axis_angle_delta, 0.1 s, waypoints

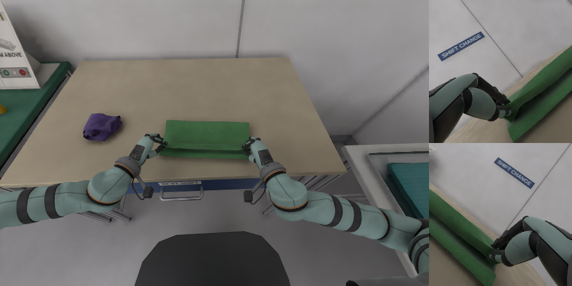R 418 -118 177, 64 25 -73, 74 6 67, 0, tips 13 29 105, 18 41 105, 3 42 105. L 441 141 177, 58 -37 -73, -72 19 -67, 0, tips 13 -31 105, 19 -43 106, 4 -42 106. Base. Head -3 49. Camera 136 -4 630, 55 -3 -83, -5 -100 1

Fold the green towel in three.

right position: -0.2 0.0 -0.2; rotation: 0.41 0.90 0.17 0.2; thumb: 0.3 2.8 -1.3; index: -0.3 -1.7 -0.8; middle: 0.1 -0.9 -0.5
left position: -0.2 0.2 -0.2; rotation: -0.23 0.96 0.14 0.2; thumb: 0.2 -2.8 -1.3; index: -0.4 1.8 -0.9; middle: 0.0 0.9 -0.5
base: 0.0 0.0 0.0
head: -0.1 0.2
